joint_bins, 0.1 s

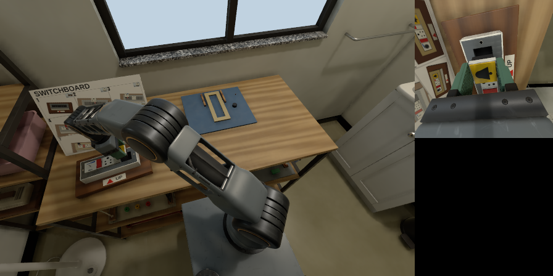R joints -48 47 72 -7 67 134, 437 393 126, 1 -16 -99, -99 -12 1, 44. Torso joints 496. Base. Camera 9 148 713, 55 -15 -82, -26 -97 0

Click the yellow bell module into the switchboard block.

129 127 130 128 127 127 97 128 128 128 128
